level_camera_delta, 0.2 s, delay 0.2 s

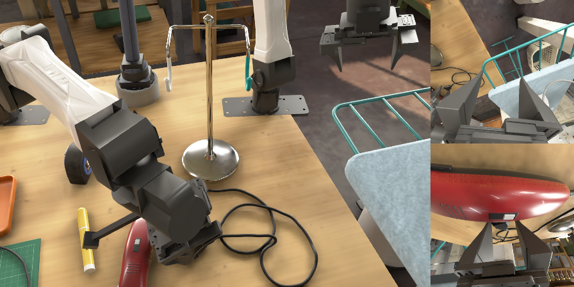R -56 554 307, 45 88 15, -29 -1 96, 47. L 248 347 526, 19 96 -21, 93 -24 -27, 75. Camera 1288, 0 71 70, 100 0 0

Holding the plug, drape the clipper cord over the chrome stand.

R501500499500500499490 L500500500
